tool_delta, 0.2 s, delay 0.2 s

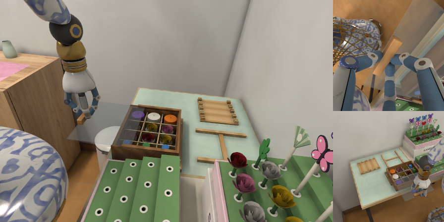R -225 369 515, 4 100 1, 99 -4 -11, 11, tips 0 -19 147, 8 8 144, -7 8 144. Base. Camera 1247, 4 55 83, 100 -8 0

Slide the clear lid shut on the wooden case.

R501557503499500500489t500515493i498491497m503488495
